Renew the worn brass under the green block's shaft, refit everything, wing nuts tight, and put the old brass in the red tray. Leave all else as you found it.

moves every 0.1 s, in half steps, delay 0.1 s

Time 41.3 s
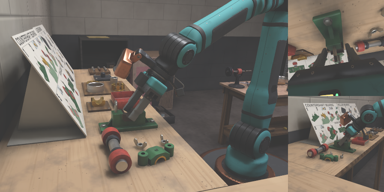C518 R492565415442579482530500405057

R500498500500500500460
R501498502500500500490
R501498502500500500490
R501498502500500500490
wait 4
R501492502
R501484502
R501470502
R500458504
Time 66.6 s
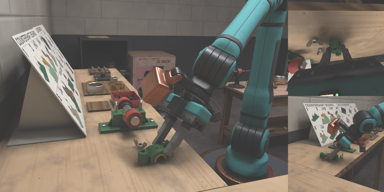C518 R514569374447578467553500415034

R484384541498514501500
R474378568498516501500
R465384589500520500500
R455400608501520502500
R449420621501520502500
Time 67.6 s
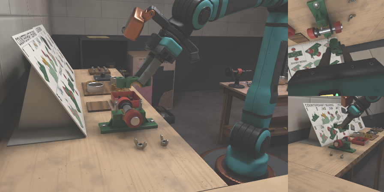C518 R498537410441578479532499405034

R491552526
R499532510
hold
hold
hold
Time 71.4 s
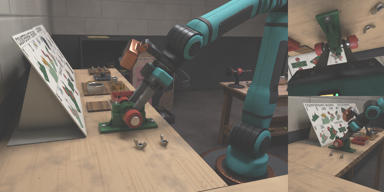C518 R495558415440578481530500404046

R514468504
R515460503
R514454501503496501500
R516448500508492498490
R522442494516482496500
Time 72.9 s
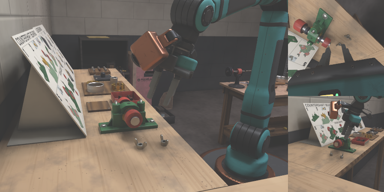C518 R512549397471595491590525465036

R521552468525424475500
R517546474520428475500
R515542482516434475500
R512534489512440477500
R509526495509448479500
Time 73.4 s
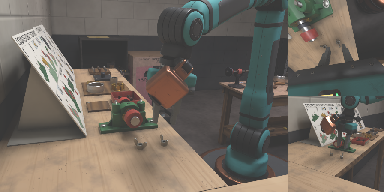C518 R516559390489599497598511516036

R506516499506462485500
hold
hold
hold
hold
hold
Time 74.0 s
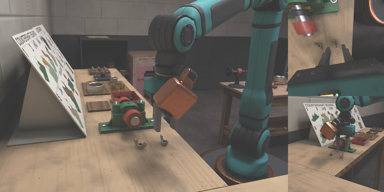C518 R517563390500600500591500540036

R501500502
R501514502
R501530502
R499542503
R499544503
R500536504
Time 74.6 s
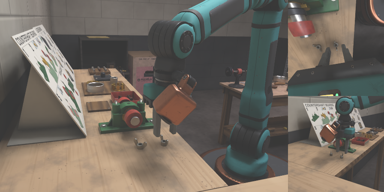C518 R517568390500600500592500540036

R502528503
R501514502
R501506502
hold
hold
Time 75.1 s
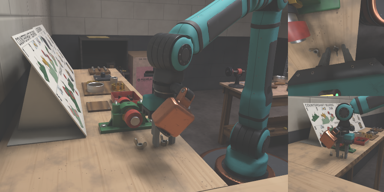C518 R517574390500600500592500540036

R503498501500502500464
hold
hold
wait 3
R501490502
R500478504
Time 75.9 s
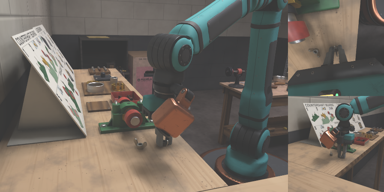C518 R517574390500600500592500539016

R499452507500504500500
R494426515500510500500
R482402533500516500500
R470390556500520500500
R454394586500522500500
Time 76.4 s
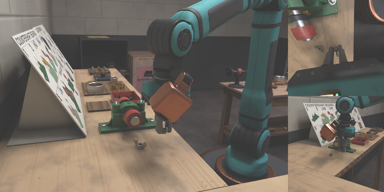C518 R516564392500600500594500535016

R445412605500524500500
R442444609500524500500
R447474601500524500500
R462504575503522501500
R476522551503518501500
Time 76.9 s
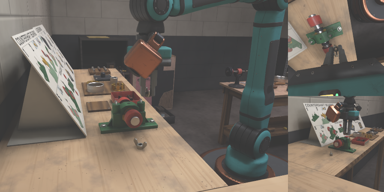C518 R505547411500600499598500518016

R489524525
hold
hold
hold
R500504500
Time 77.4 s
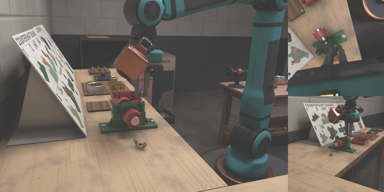C518 R501551418500600500599500511016

R500510500
R501514502
R503512501
R504508502
R503506501498508501500
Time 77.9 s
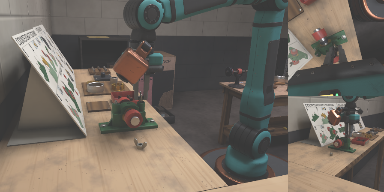C518 R501553418500600500599500511016

R501506502500544500500
R501506502500588500500
R501506502500622500500
R503506501500634500500
R503506501500636500500
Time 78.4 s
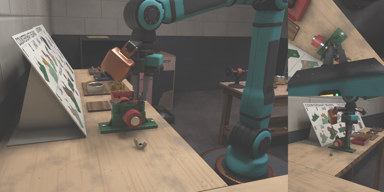C518 R501553418500600500592500461016

R503506501500628500500
R503506501500590500500
R503506501500548500500
hold
hold
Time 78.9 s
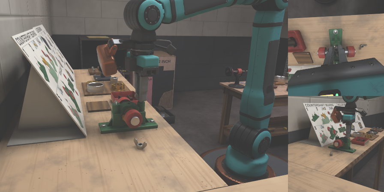C518 R501553418500600500546500411016

hold
R501498502
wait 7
R501498502500500500530
hold
hold
hold
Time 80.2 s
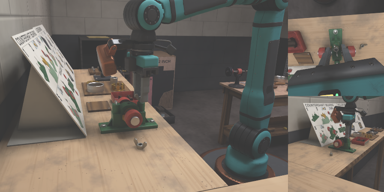C518 R501553418500600500545500411045

hold
R503490501
R503482501
R520480498500494500500
R546486492500486500500
R558492481500480500500
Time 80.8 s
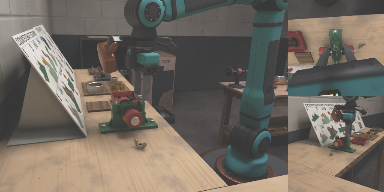C518 R502551417500600500547500412046

R554496469500476500500
R525498458498476501500
R497500451500476500500
R472500458500476500500
R454498476500476500500
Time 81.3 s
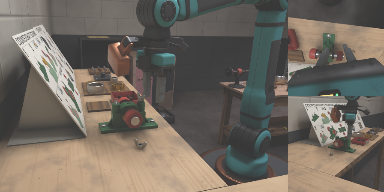C518 R509551410500600500561501421046

R454498503497474499500
R462498531497474499500
R488498553498474501500
R514498561501476502500
R538498554501476502500
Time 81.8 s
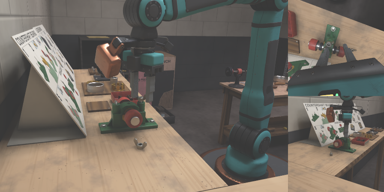C518 R502551412500600500575500434045

R556498537500476500500
R557498511500476500500
R545496482500476500500
R521498460500476500500
R496498449500476500500
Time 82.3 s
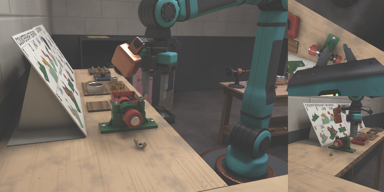C518 R511551417500600500585500447046

R475498456500474500500
R457500474500474500500
R455498505500474500500
R462498535500476500500
R484498557500476500500
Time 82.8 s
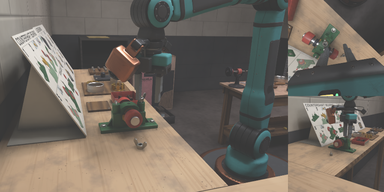C518 R505551411500600500594500465045

R508498567498476501500
R533498557500476500500
R548498540500476500500
R550496506500476500500
R543498478500476500500
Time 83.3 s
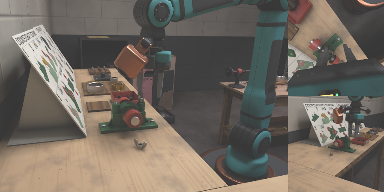C518 R508551421500600500599500483046

R524498457500476500500
R502500446500474500500
R475500456500474500500
R459498477500474500500
R453498510499476498500
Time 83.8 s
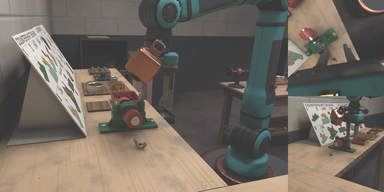C518 R510552413499600500600500502045

R458498540499476498500
R478498558498476501500
R499498567499476503500
R525498557499476503500
R542496534500476500500
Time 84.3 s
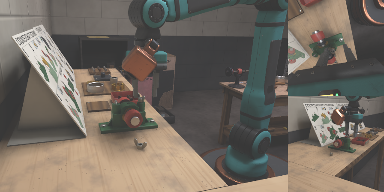C518 R504552422500600500598500520046

R547498501502474499500
R544498473502476499500
R525498456500476500500
R503500448500476500500
R476500461499474498500
